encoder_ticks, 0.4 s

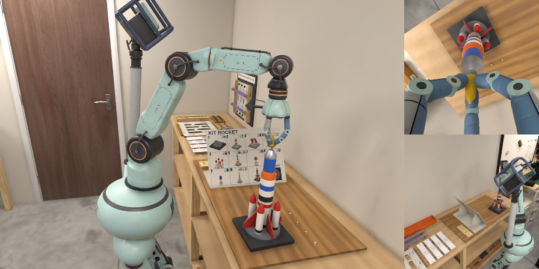R joints 34 16 73 1 87 -66, 416 -280 1264, -2 -3 -100, 85 52 -3, 9, tips 0 -13 144, 10 6 144, -10 6 144. Torso joints 310. Base. Camera -27 -1071 1595, 22 91 -34, 97 -23 2
2440,2228,2881,2059,3035,1302,9,0,-13,144,10,6,144,-10,6,144,310,0,0,2048

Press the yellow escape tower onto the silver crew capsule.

2439,2229,2884,2059,3030,1302,20,0,11,128,-17,-11,120,19,-12,118,310,0,0,2048
